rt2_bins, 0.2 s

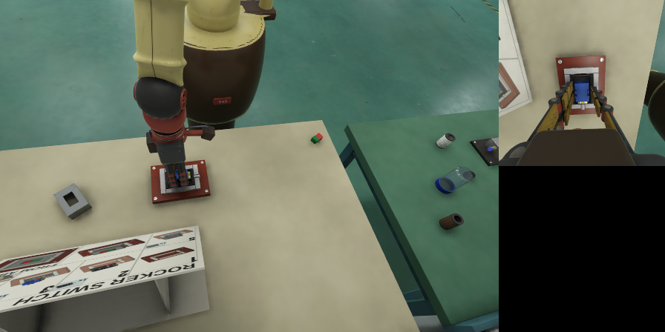R 485 -180 51, -1 0 -100, -100 4 1, 38. Camera 841 -161 665, -47 24 -85, 26 96 12

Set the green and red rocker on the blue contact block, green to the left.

0 128 128 128 128 128 128 173
